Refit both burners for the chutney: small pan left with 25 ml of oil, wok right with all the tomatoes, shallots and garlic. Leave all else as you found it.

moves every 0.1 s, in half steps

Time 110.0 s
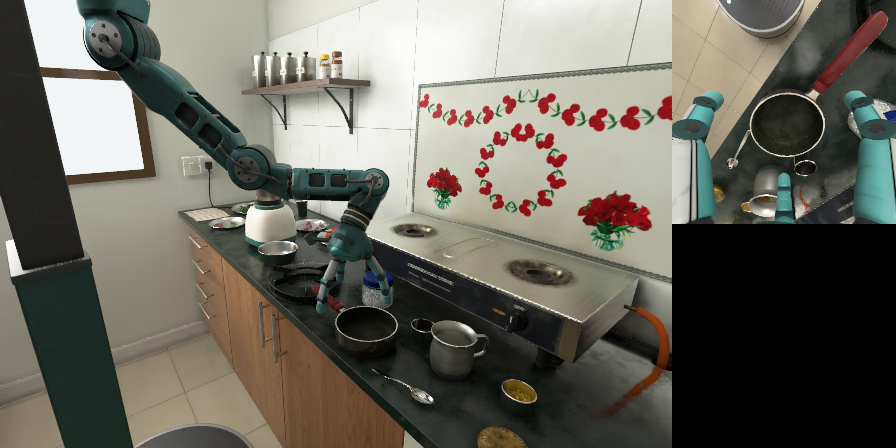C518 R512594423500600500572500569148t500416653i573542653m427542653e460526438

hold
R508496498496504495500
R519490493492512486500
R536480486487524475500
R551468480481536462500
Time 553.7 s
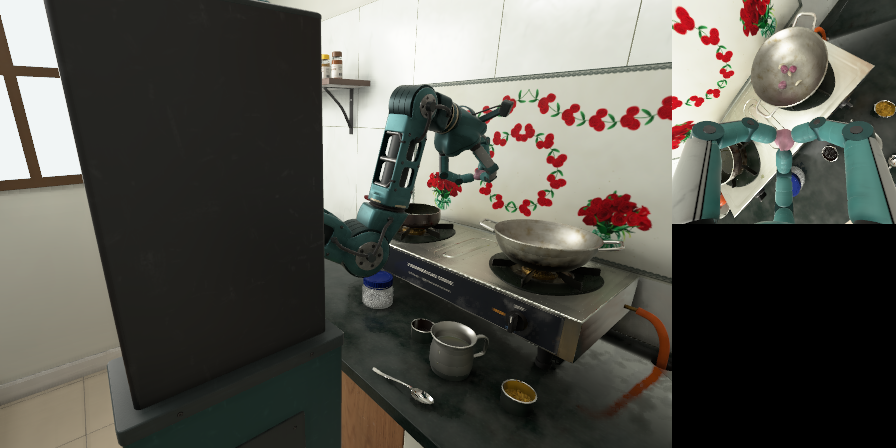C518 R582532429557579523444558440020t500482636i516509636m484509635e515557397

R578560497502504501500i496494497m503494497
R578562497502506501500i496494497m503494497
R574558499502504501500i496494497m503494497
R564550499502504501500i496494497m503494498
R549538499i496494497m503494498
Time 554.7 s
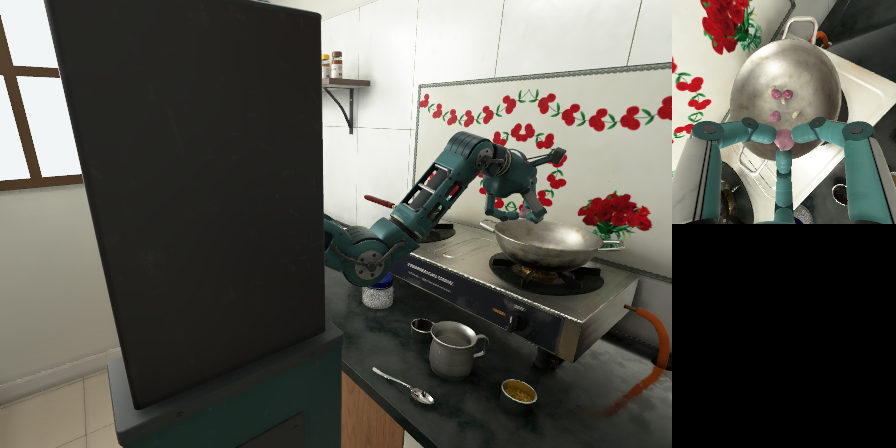C518 R606551428556580522440558445020t500482636i516509636m484509635e516559392

Ri496494497m503494497
Ri496494497m503494497
Rt500506496i496494497m503494497
R507502502499502504500i496494497m503494497
R521506509497504511500i496494497m503494497
R538514519494504516500i496494497m503494497
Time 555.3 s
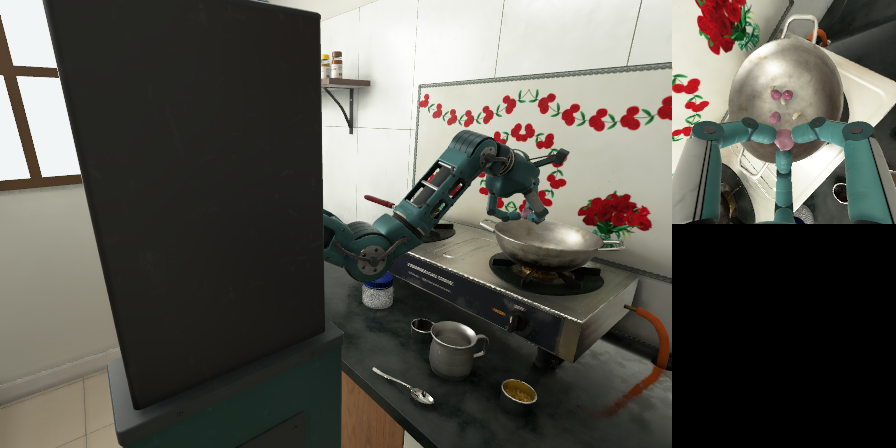C518 R609552429553582521437555445020t500482636i516509636m484509635e517555393

R552524523493506521500i496494497m503494497
R554536525494508522500i496494497m503494497
R549554522495506518500i496494497m503494497
R540568516497504511500t500505496i496494497m503494497
R525570510499502504500i496494497m503494497
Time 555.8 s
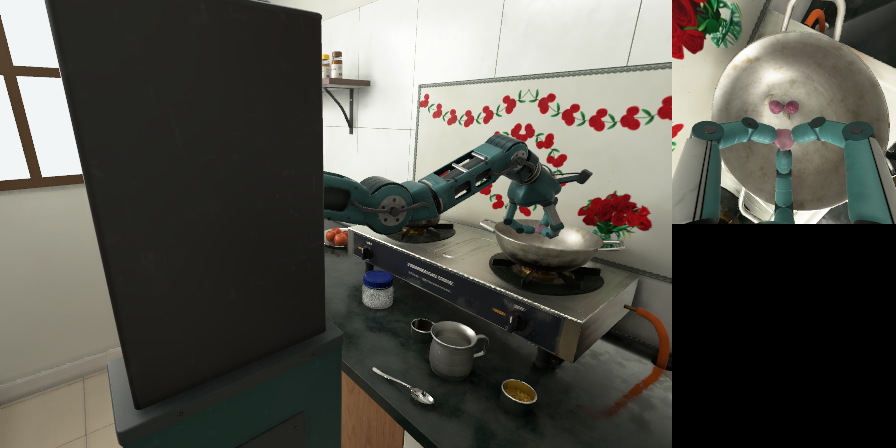C518 R621564435539591514426539446020t500481636i516509636m484509635e525535397

R514560507i496494497m503494497
R509548504t500506496i496494497m503494497
R507536502500500500500i496494497m503494497
R506524500i496494497m503494497
R504514499i496494497m503494497
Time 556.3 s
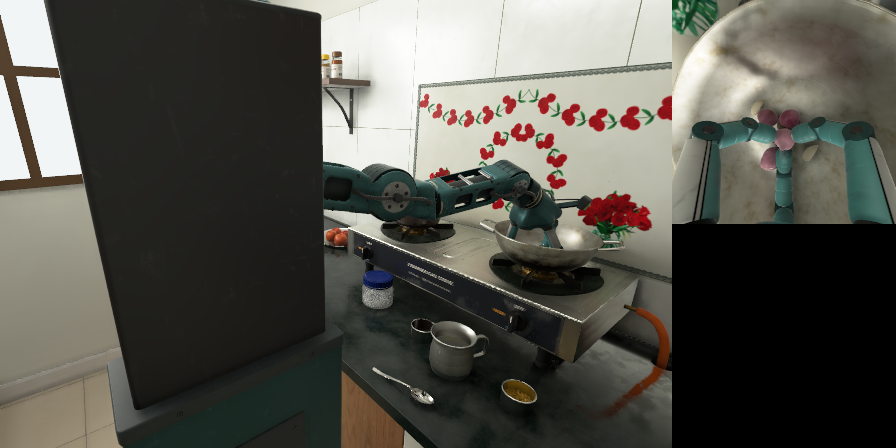C518 R624576436538592513426539446020t500481636i516509636m484509635e526530398

Ri496494497m503494497
Ri496494497m503494497
Ri496494497m503494497
Ri496494497m503494497
Rt500504497i497495498m502496498
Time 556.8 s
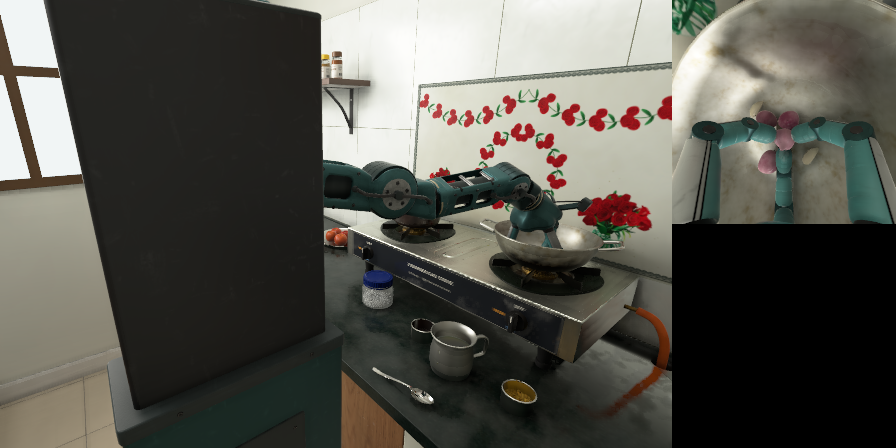C518 R624577436538591514426539446020t500481636i516509636m484509635e526530398

Rt500501499i499499499m501499499
R498498501t500499500i501500500m499500500
R498496501t500498500i501501500m499501500
R498490501t500498500i502501500m498501500
R496470499t500497500i502501500m498501500
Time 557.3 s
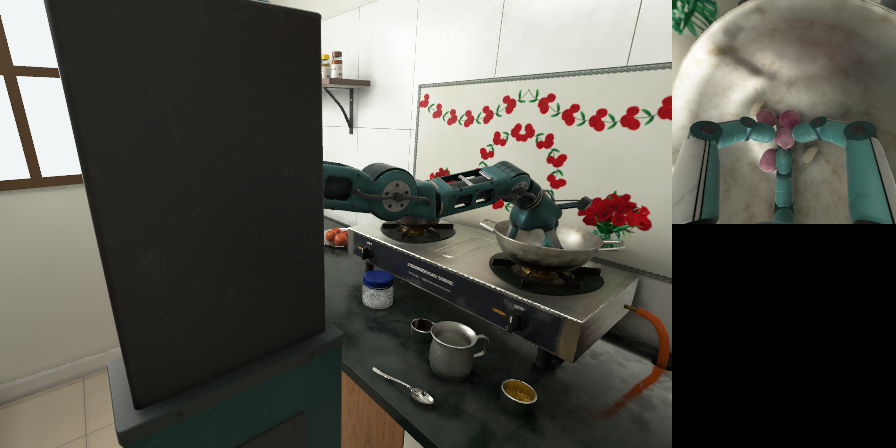C518 R624576436538591514426539446023t500480636i517510637m483510635e526531398

R487446497t500496500i504502500m497502500
R473422499m497502501
R460412505498498501500t500498501
R443414513498496501500
R432422523496496501500
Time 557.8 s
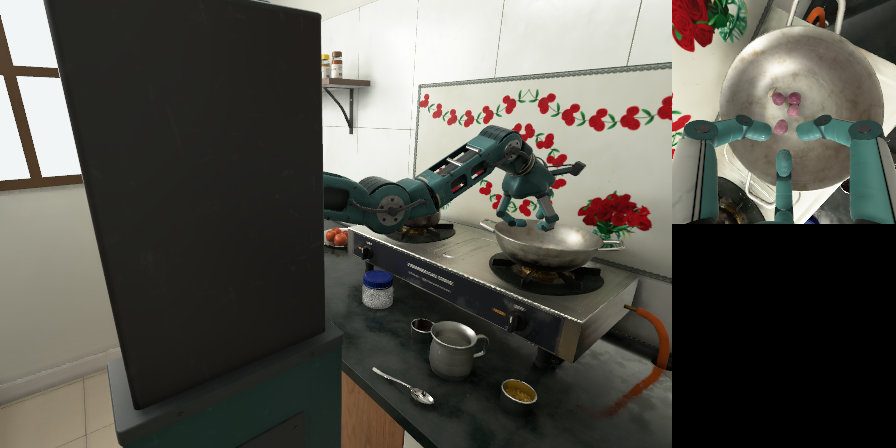C518 R615557437539591514427539445031t500476636i521512637m480512636e523538399

R420436532494494502500
R414444536494492502500
R410448537494492502500
R413448538494494502500
R413448538494494502500
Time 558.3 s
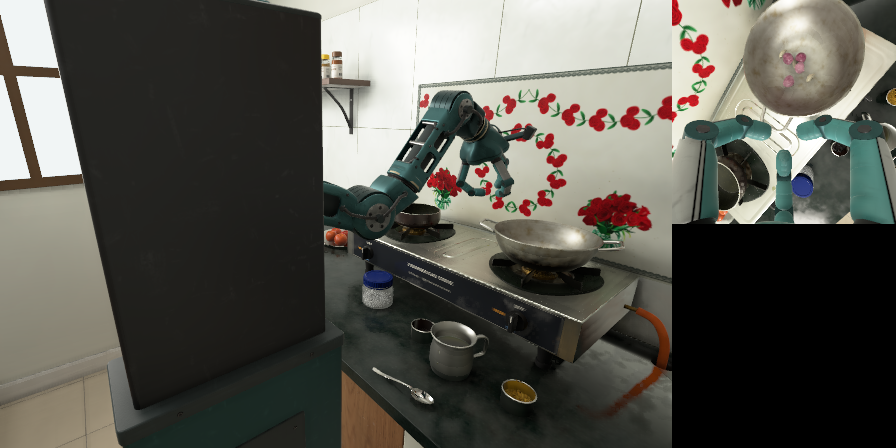C518 R593541446538592512430537439032t500476637i521512637m480512636e518543408

R413448538494492500500
R411448539494492500500
R411448539492492502500
R413446538492494502500
R413446538494494502500
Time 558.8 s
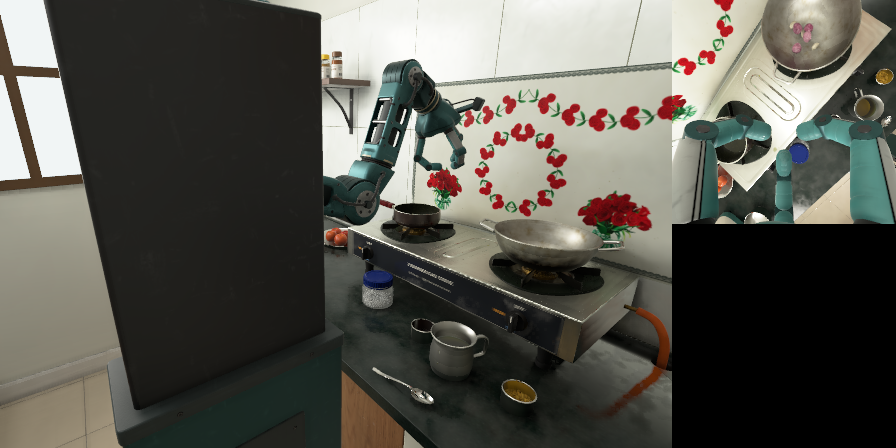C518 R569527455538592509434534432032t500476637i521512637m480512636e512539420

R413448538494492502500
R416450535494492502500
R427458530496494499500
R446468523
R472484512498498501500
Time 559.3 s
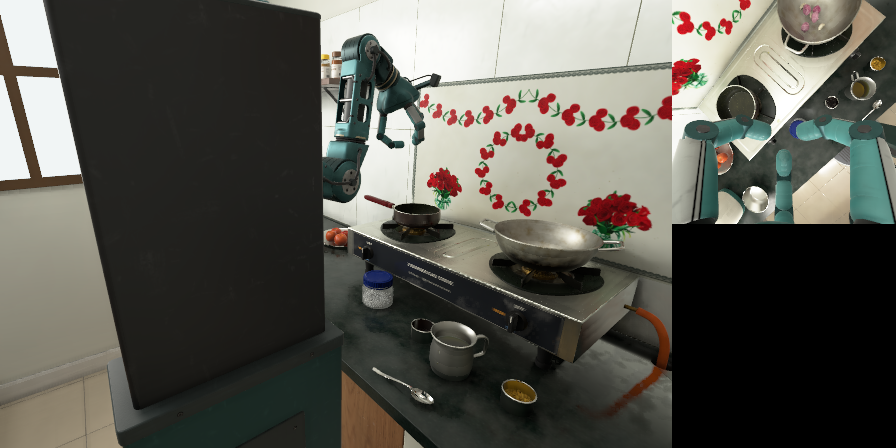C518 R549516464538592508438532428032t500476637i521512637m480512636e504531433

R490494503
hold
R502500499
hold
hold
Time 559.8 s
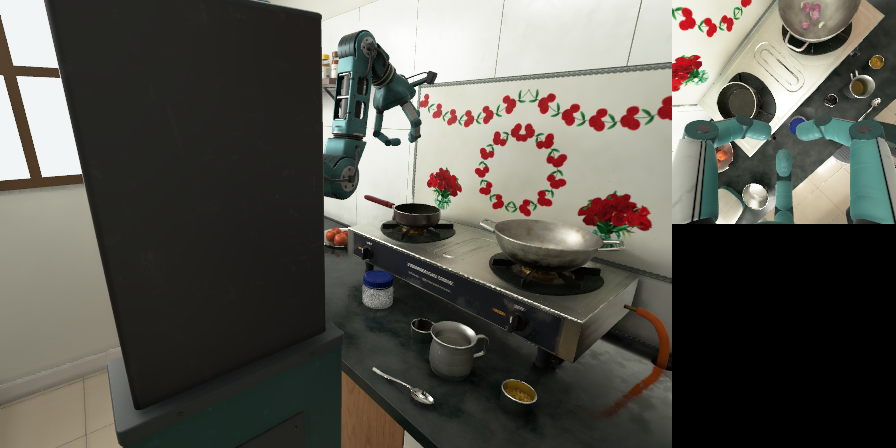C518 R548515464538592507439531427032t500476637i521512637m480512636e503530433

B501500500
B505500500
B510500500
B515500500
B520500500
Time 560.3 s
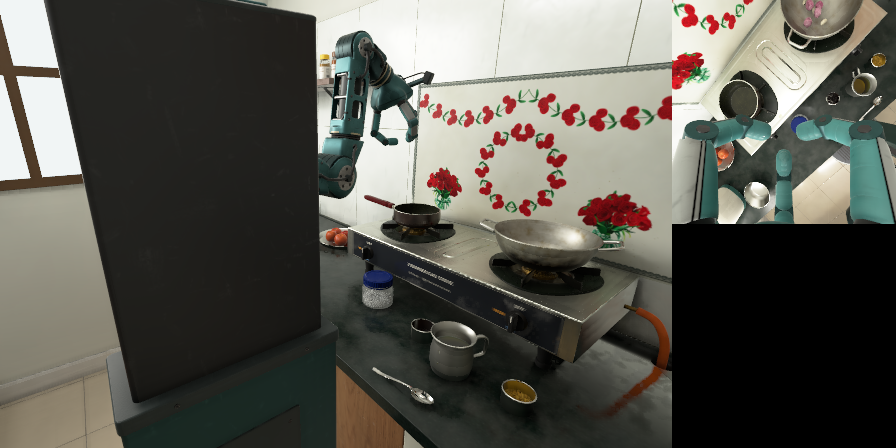C518 R546515467537592508439531427032t500476637i521512637m480512636e501530436

B525500501
B530500501
B534500501
B539500500
B543500500
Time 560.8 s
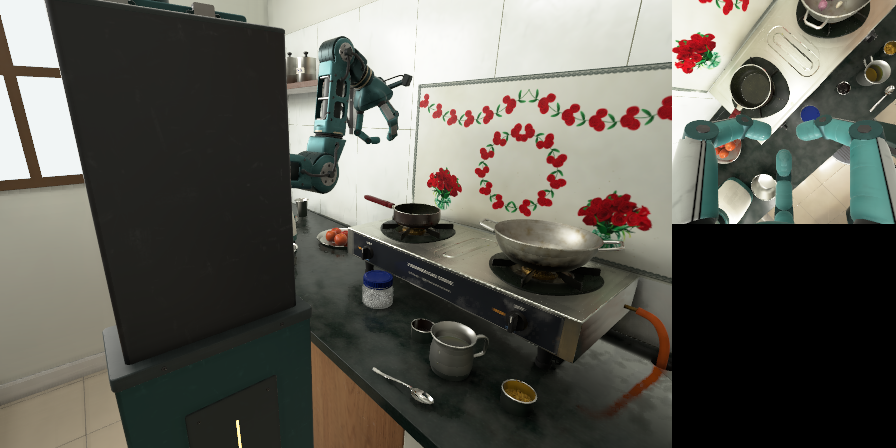C518 R536515481537592508439531427032t500476637i521512637m480512636e491530450

B547500501
B551500501
B555500501
B558500501
B561500501
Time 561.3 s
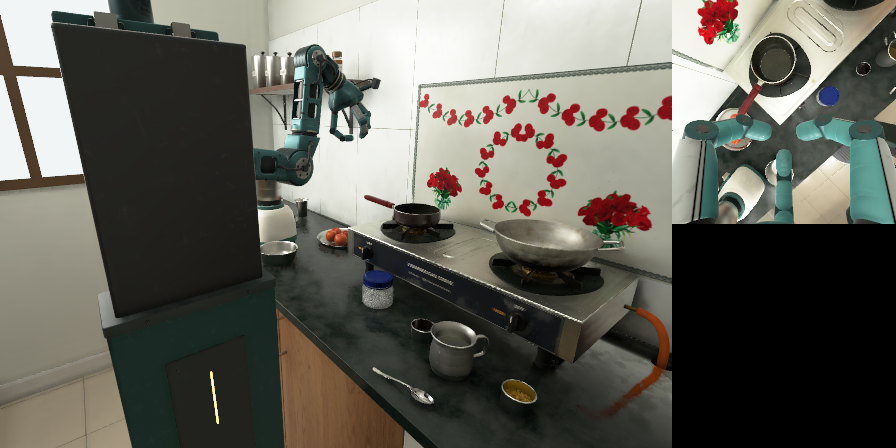C518 R519515504537592508439531427032t500476637i521512637m480512636e474530473

B564500501
B566500501
B568500501
B571500501
B573500501
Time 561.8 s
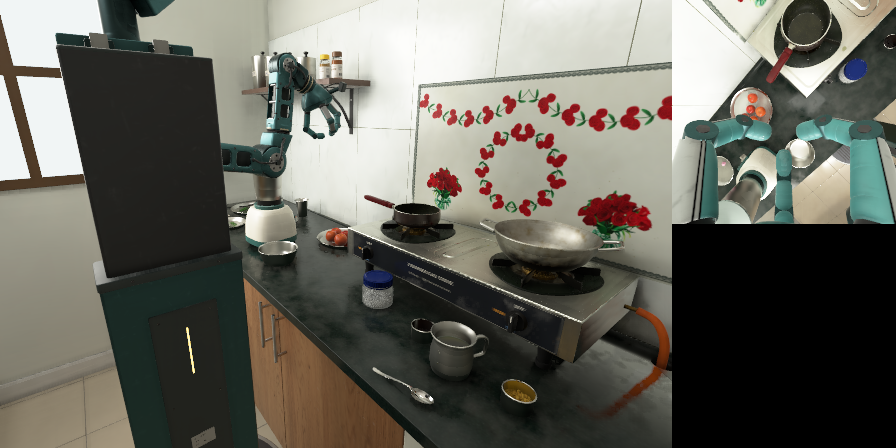C518 R498515533537592508439531427032t500476637i521512637m480512636e453530502

B574500501
B575500501
B576500501
B576500501
B575500501
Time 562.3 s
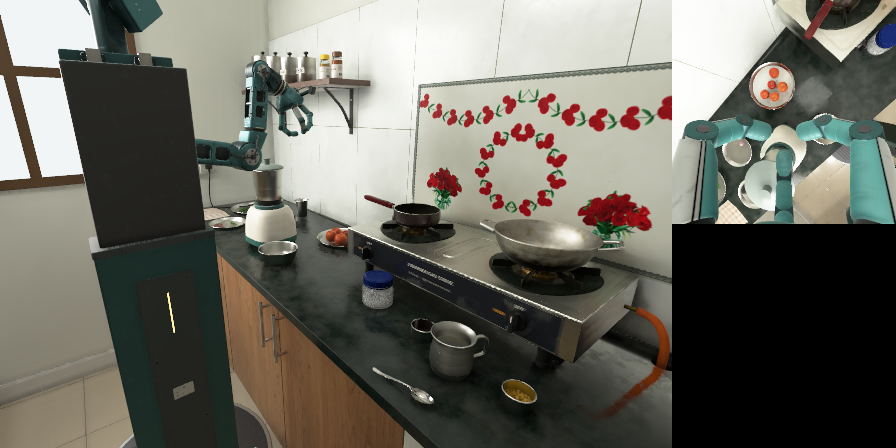C518 R473515566537592508439531427032t500476637i521512637m480512636e428530535

B576500502
B575500502
B573500501
B572500501
B571500501
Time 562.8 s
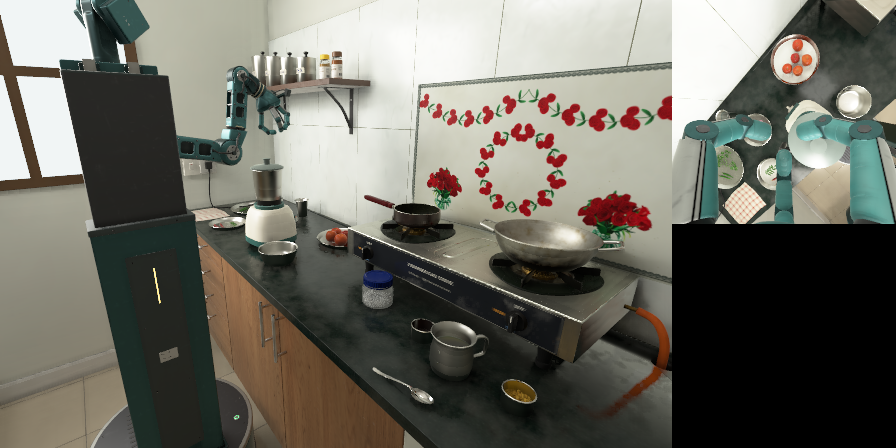C518 R448515599537592508440531426032t500476637i521512637m480512636e404530567

B569500501
B567500501
B564500501
B561500501
B559500501
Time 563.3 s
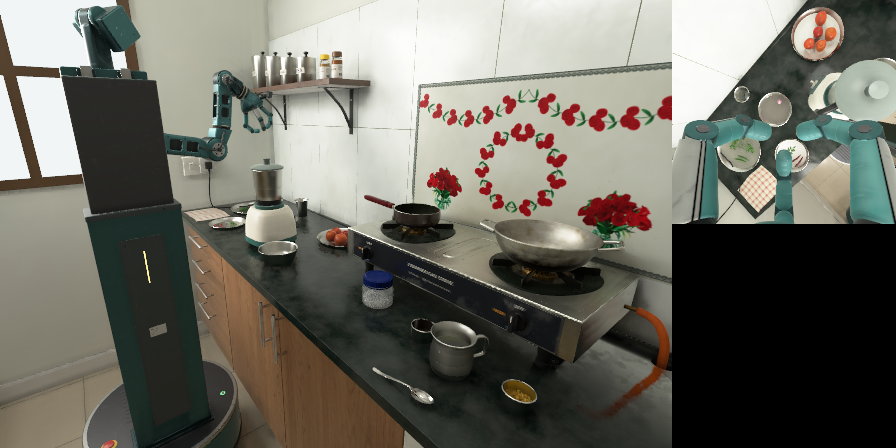C518 R427515627537592508440531426032t500476637i521512637m480512636e382530595

B555500501
B551500501
B547500501
B543500501
B539500500
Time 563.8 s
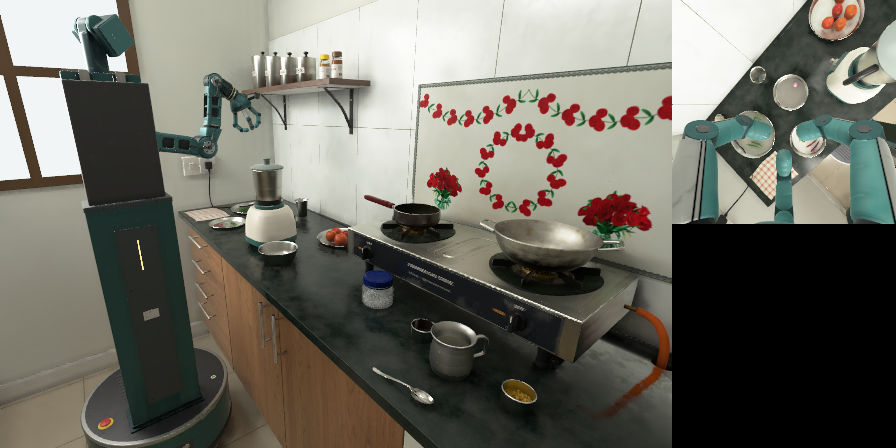C518 R410515649537592508440531426032t500476637i521512637m480512636e366530617

B534500500
B530500500
B525500501
B520500500
B515500500
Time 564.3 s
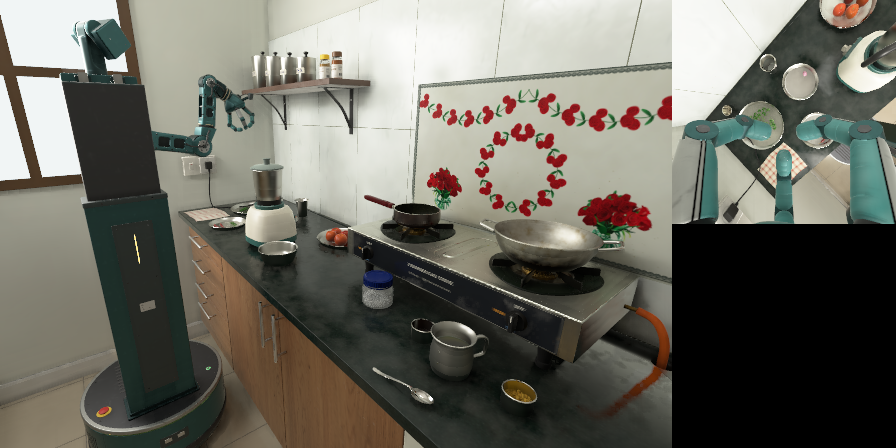C518 R401515661537592508440531426032t500476637i521512637m480512636e357530629

B510500500
B505500500
B501500495
B500500482
B500500464
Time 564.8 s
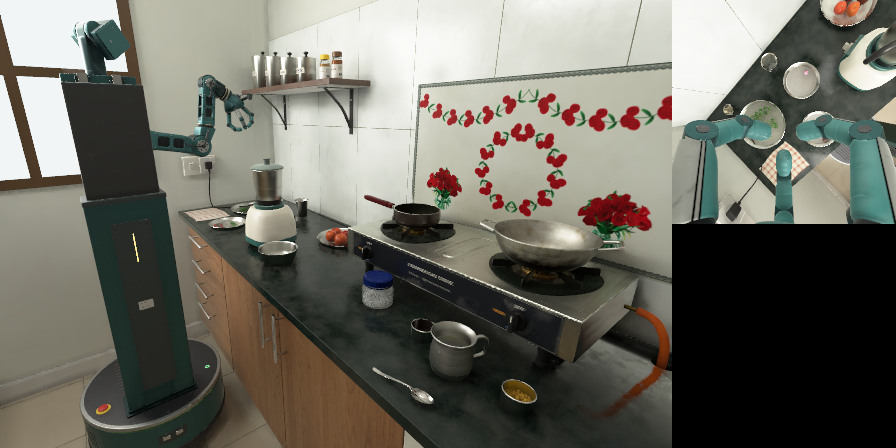C518 R401515662538592508439531427032t500476637i521512637m480512636e356530631

R503500497 B500500448
B500500438
B500500433
R501500498500502500500 B500500434
B500500439
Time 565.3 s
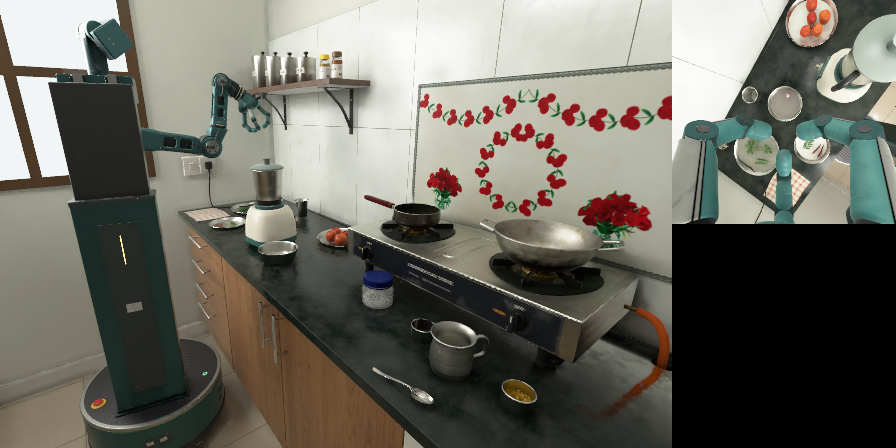C518 R424515639538592499424531443032t500476637i521512637m480512636e373530619

R498498501500500500500 B500500450
R497498503 B500500465
B500500483
R497500503
R497500503
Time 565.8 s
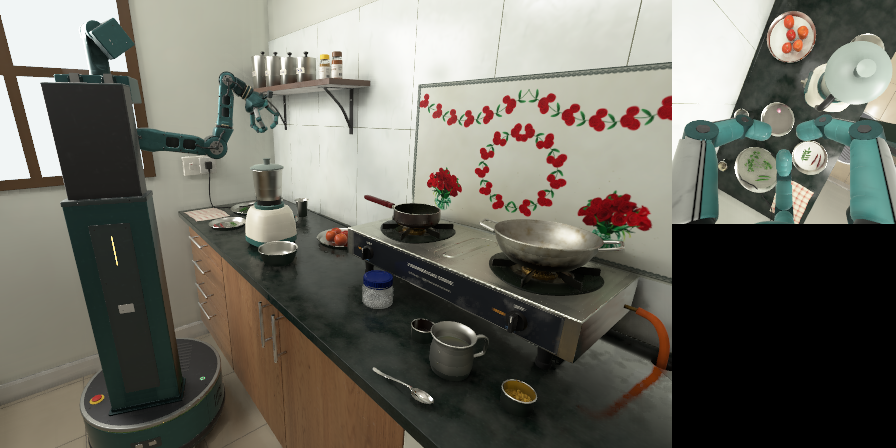C518 R432515626538592495418531452032t500476637i521512637m480512636e380530612

hold
hold
hold
R504526505497496503500
R508554512493492506500
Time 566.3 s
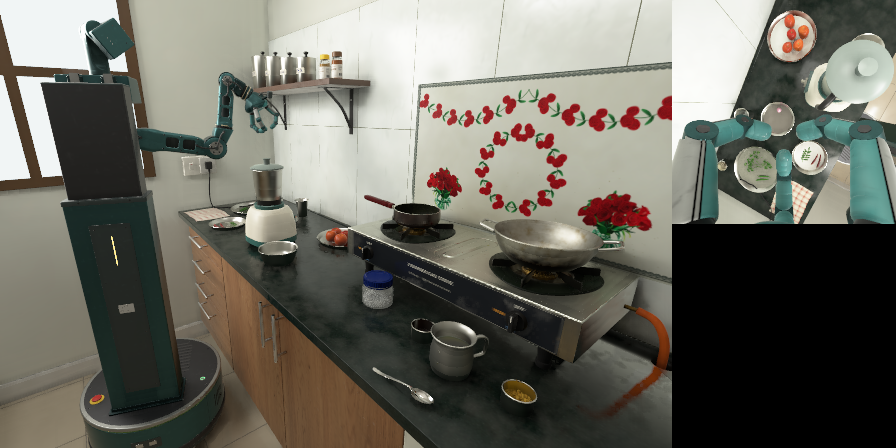C518 R432517627537593494418530450032t500476637i521512637m480512636e379532612

R512582520492486508500
R515598523490484509500
R516608522489484511500
R516608522489482511500
R515608525491482511500
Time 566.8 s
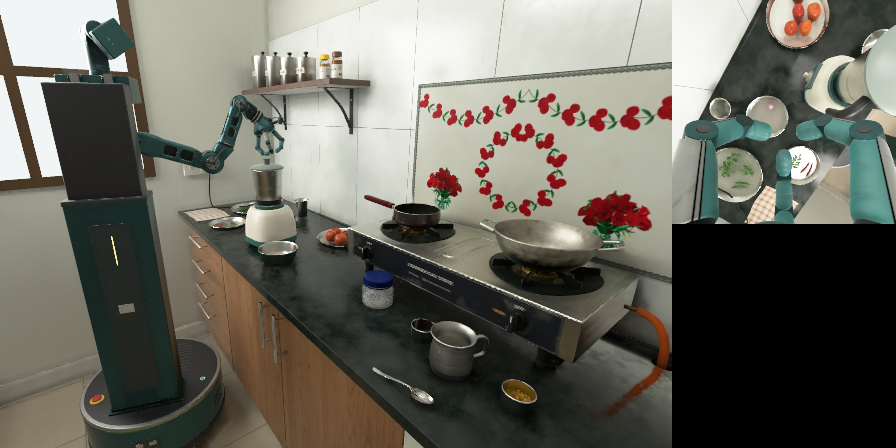C518 R436543632529595490424517437032t500476637i521512637m480512636e375546610

R515608525490482509500
R515606525488482509500
R515608525489482511500
R515608523491484511500
R516606522490484509500
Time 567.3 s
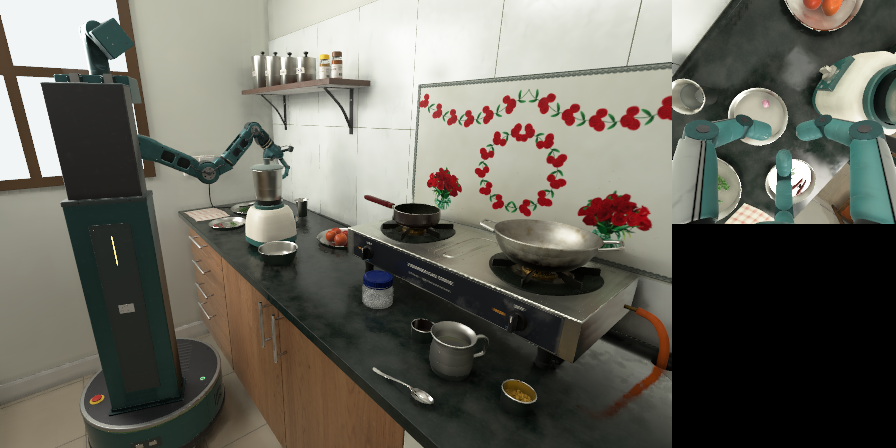C518 R440572639521596484434502424032t500476637i521512637m480512636e370556608

R517606524488482509500
R515606525490482509500
R515600523492484508500
R514590521492484508500
R511570518493488506500
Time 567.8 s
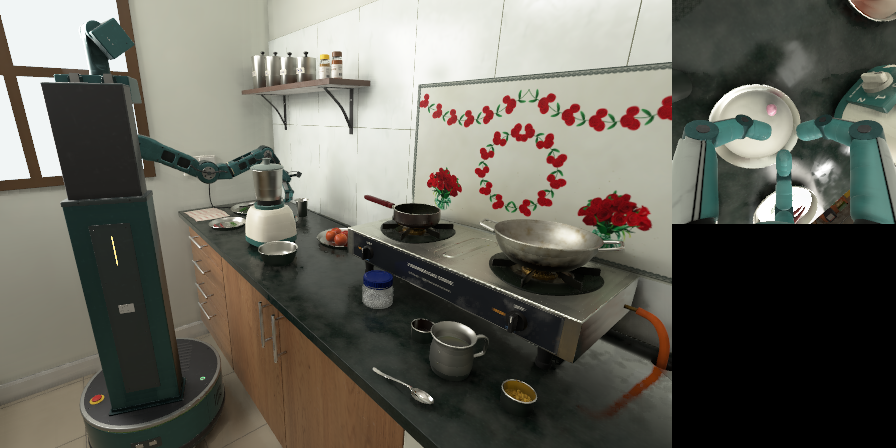C518 R444600645515596476447487416032t500476637i521512637m480512636e370554610

R509548512495492504500
R506530507499494502500
R503516503500496500500
R501508502
hold
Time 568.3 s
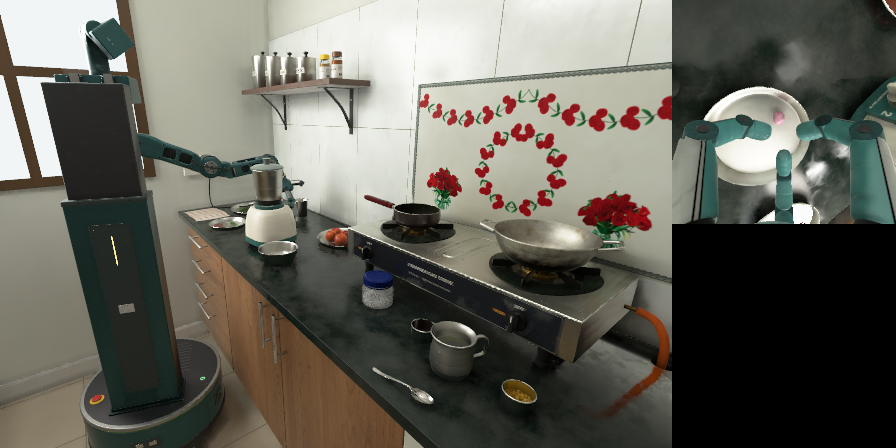C518 R445608646514596474452484414032t500476637i521512637m480512636e372550612

hold
hold
R503516497504494501500t500501500i499500500
R505536495506488500500
R506550490508486500500
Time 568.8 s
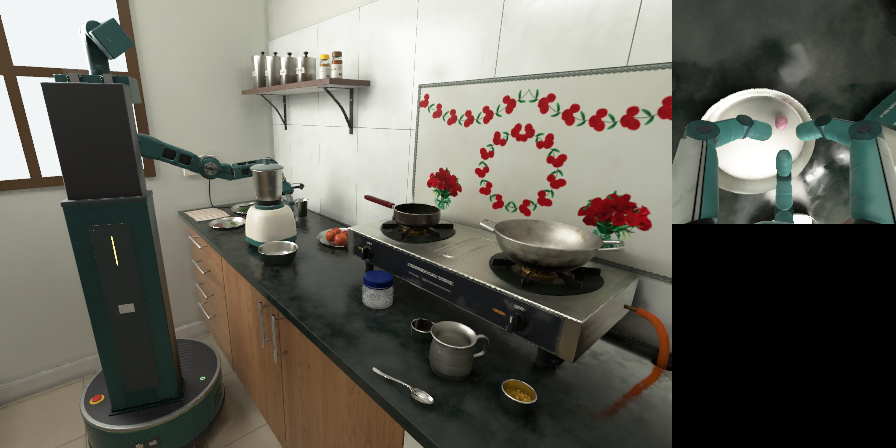C518 R446613646515596478457487411031t500476637i520512637m480512636e372551610

R506552490508486500500
R504546493506490500500
R503534497
R501522498
R502514499
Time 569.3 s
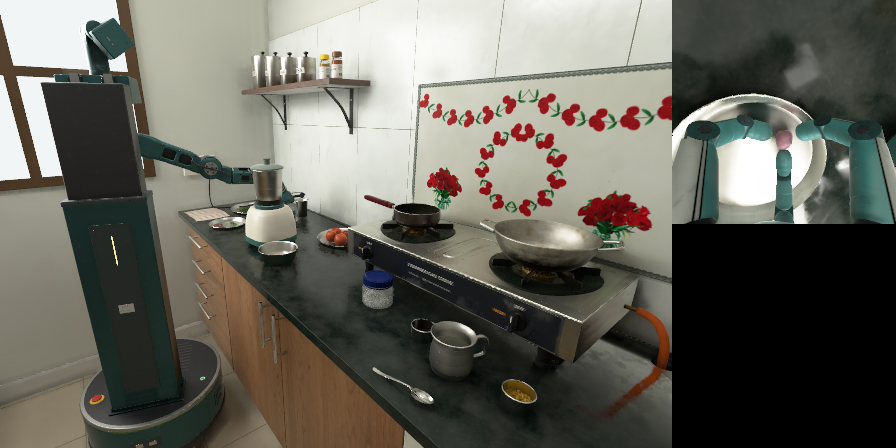C518 R447623645516597482462490408030t500477637i520512636m480512636e373550608

hold
R500504500
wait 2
Ri501501501
hold
Rt500503500i499499501m502499500
R499504498t500505500i496498501m504498501
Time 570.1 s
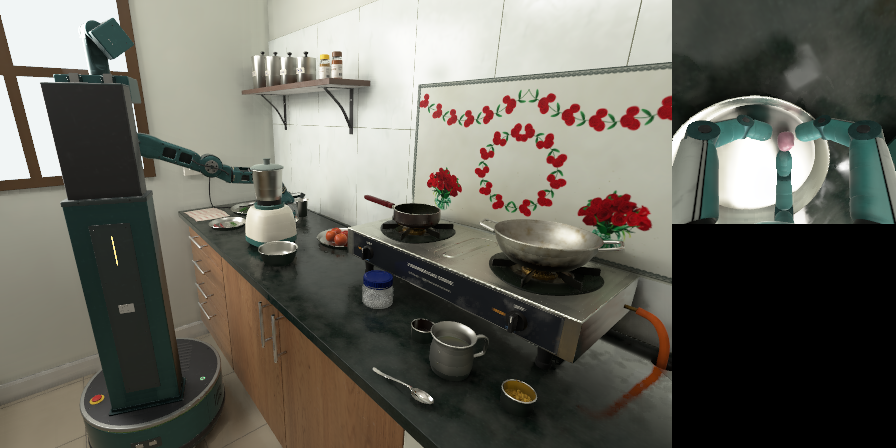C518 R447623645517597482462490408030t500477637i520511636m480512636e374549608

Rt500505500
Rt500504500i496498500m504497500
Rt500504500i496498500m505497500
Rt500504500i496498500m505497500
Rt500504500i500500501m500500499
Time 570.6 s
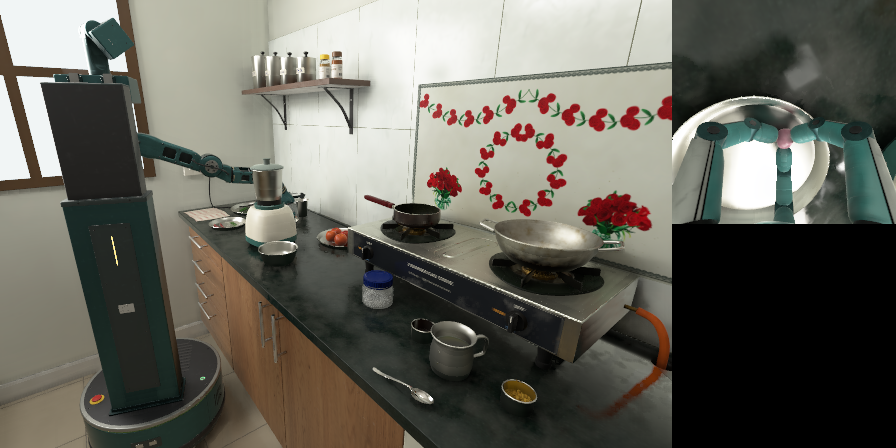C518 R447623645517597482462490408017t500484637i515509637m485509637e374548608

Rt500500499i499500499m502499498
Rt500501498i496498497m505497496
Rt500503496i493496495m508495495
R499504498500500500500t500505497i492495495m509495495
hold
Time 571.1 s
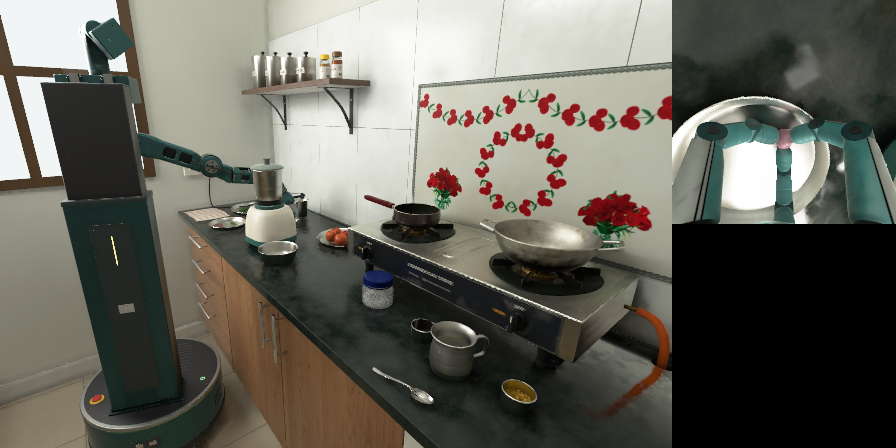C518 R447623645517597483462490408016t500485636i515508636m486508636e374549608

hold
hold
hold
hold
R496484501
R495464504
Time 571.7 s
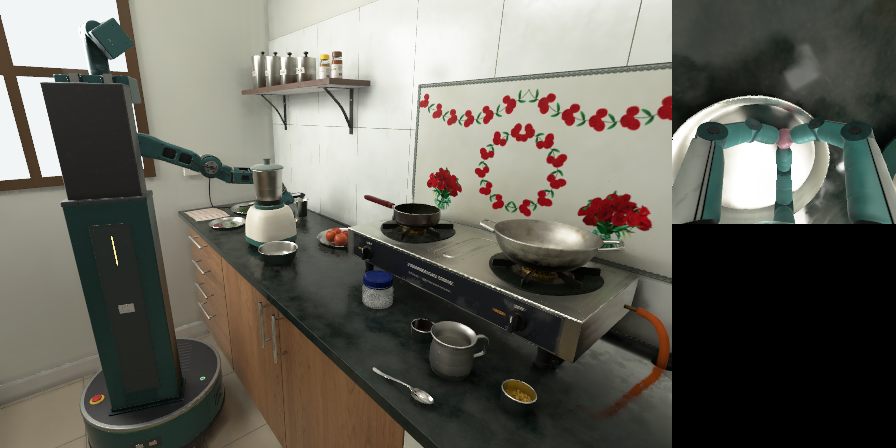C518 R447622645517597482462490408016t500485636i515508636m486508636e373551608

R495450505
R495448504
R494466502
R498488501
hold
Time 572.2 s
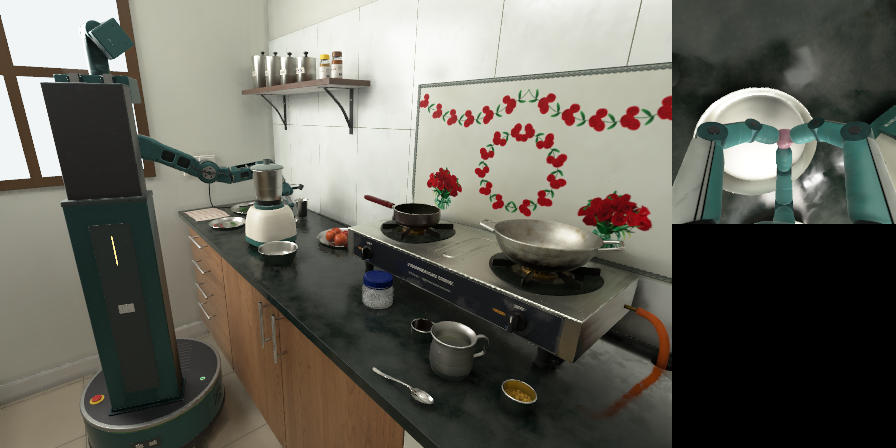C518 R446613646517597483462490408016t500485636i515508636m486508636e371554608

hold
hold
hold
hold
R502498499
hold
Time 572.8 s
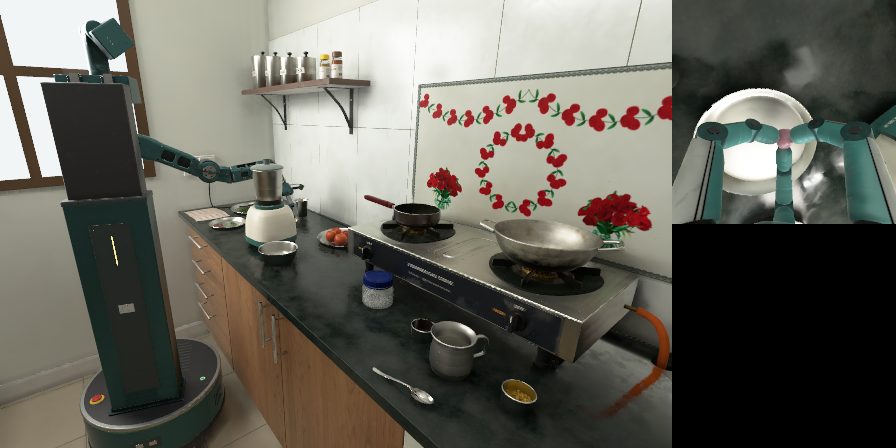C518 R446612646517597482462490408016t500485636i515508636m486508636e372554608

hold
hold
R498476492501502498500m507496496
R496448486505504496500
R496420478509506494500
R495402472509508494500
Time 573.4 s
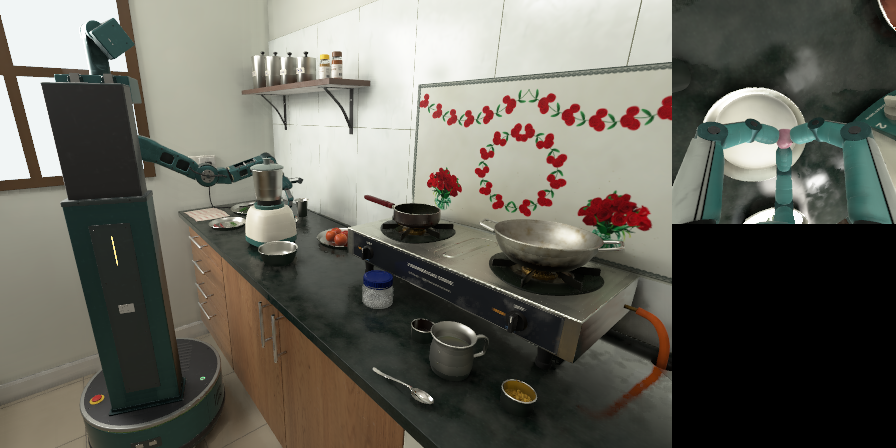C518 R446602643520597486459495409016t500485636i514508636m486508636e370558605

R494394471509510494500
R494394471509510494500
R495394472509508494500
R495392472511508493500
R497392472511510493500
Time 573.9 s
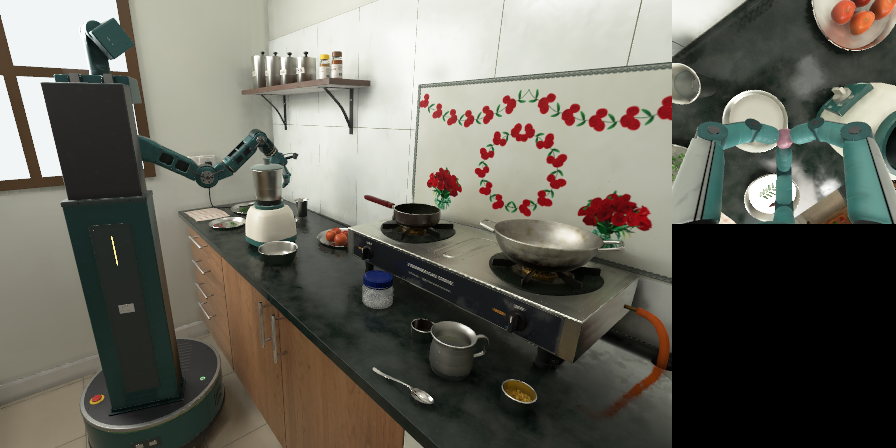C518 R444574636526596493452507412016t500485636i514508636m486508636e372558602

R494394471509510494500
R495392472509508494500
R497394472509508494500t500505496i492495494m507497496
R497394472511510493500
R494394471511510493500
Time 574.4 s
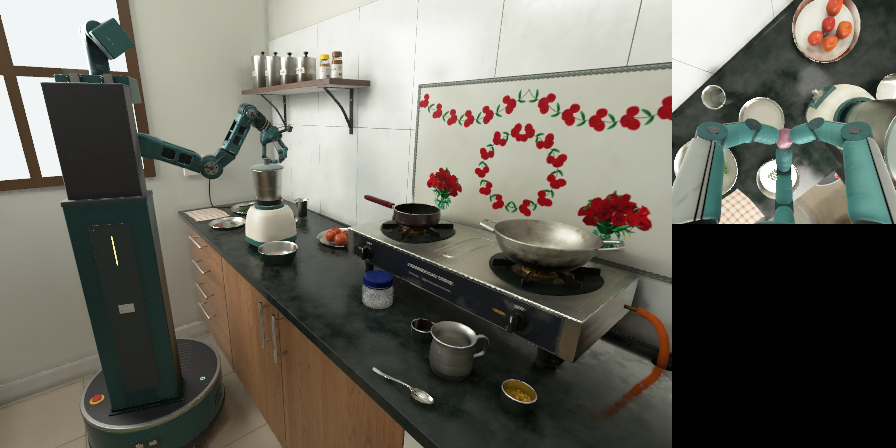C518 R443545628532595500446518418016t500485636i514508636m486508636e379547600

R492396463511508493500
R492400455510508491500
R490410441510510491500
R486422427512512492500
R485442413512510492500
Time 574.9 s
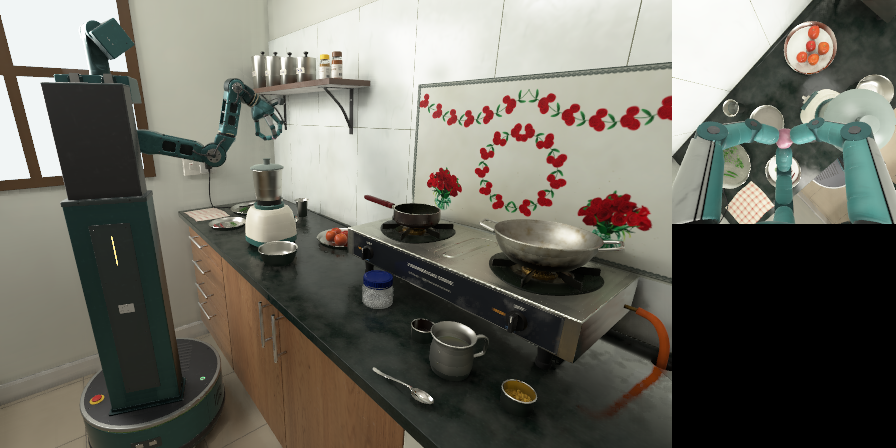C518 R441520614540591506441531426016t500485636i514508636m486508636e386535592

R484462403510510491500
R486480411509508494500
R489492430507506496500i492494494m507497497
R494498462
hold
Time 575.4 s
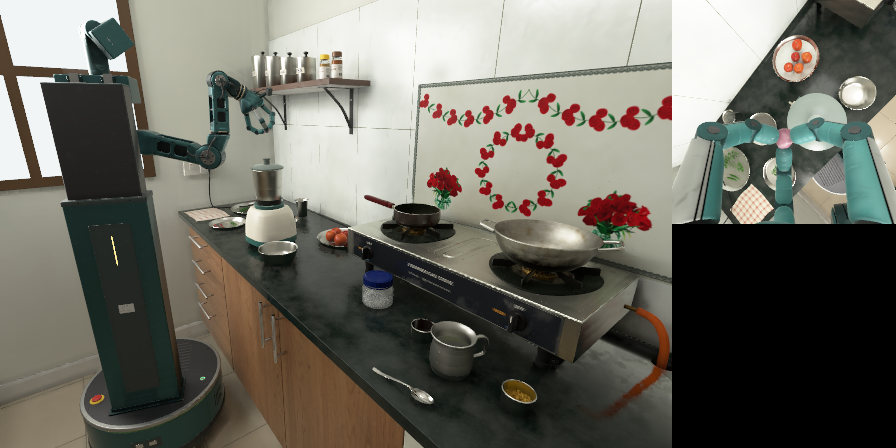C518 R438514595546588510438540432016t500485636i514508636m486508636e388535576

hold
R501500502
B500500501
B500500509
B500500525
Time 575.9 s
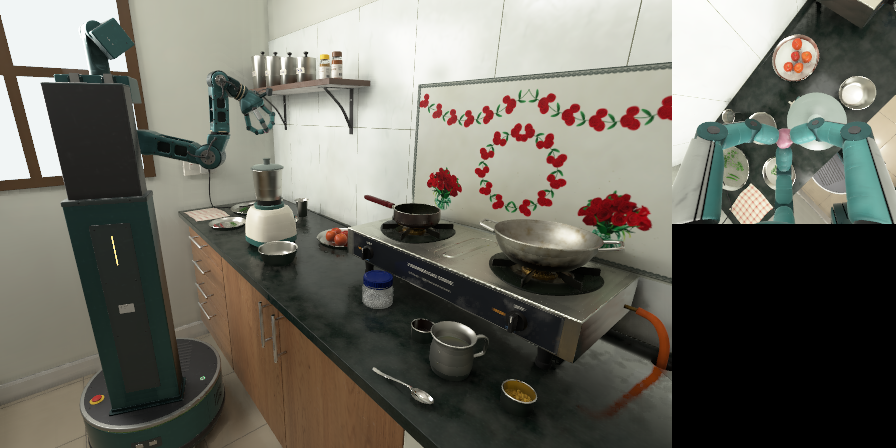C518 R438515596545588511439540432016t500484636i514508636m486508636e388535577

R499500502 B500500543
R497500505 B500500557
R497500505 B500500565
B500500566
B500500562
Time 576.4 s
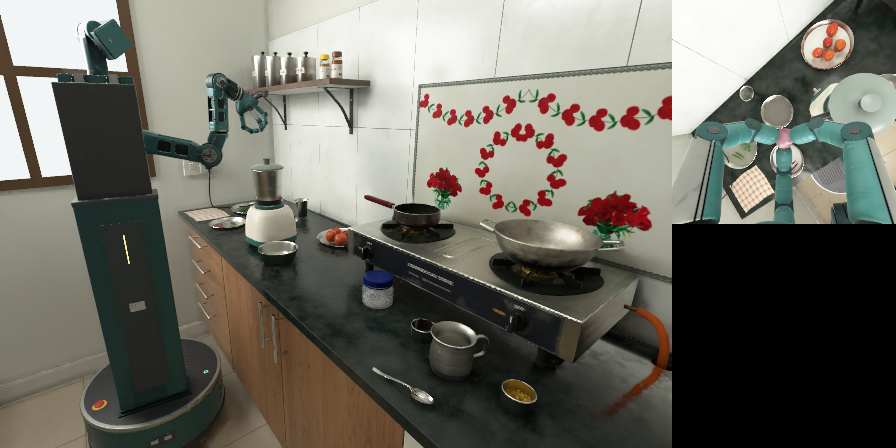C518 R426515621542588519454540420016t500484636i514508636m486508636e381535592

Ri492494494m507497497 B500500552
Ri492494494m507497497 B500500539
Ri492494494m507497497 B500500522
R501500498i492494494m507497497 B499500506
R503500495502500499500i492494494m507497497 B496500499
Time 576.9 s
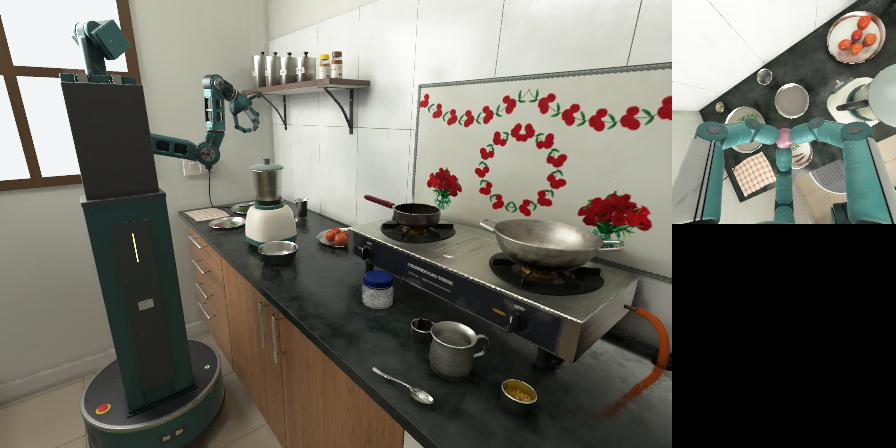C518 R417515634540588524464539415016t500484636i514508636m486508637e376535600

Ri492494494m507497496 B491500498
Ri492494494m507497496 B486500499
Ri492494494m507497496 B481500500
Ri492494494m507497497 B476500500
Ri492494494m507497497 B471500500
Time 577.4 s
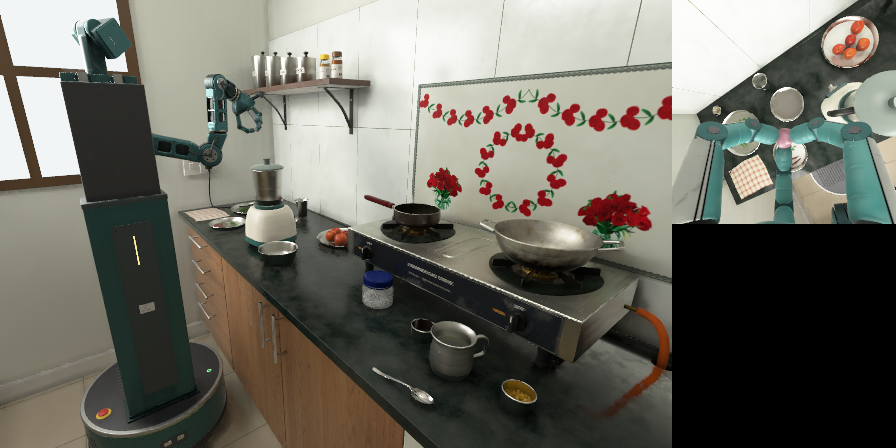C518 R422515627540588525464540416016t500484636i514508636m486508637e381536593

Ri492494494m507497497 B467500500
Ri492494493m507497496 B463500500
Ri492494494m507497496 B458500500
Ri492494494m507497496 B454500501
Ri492494494m507497497 B451500501
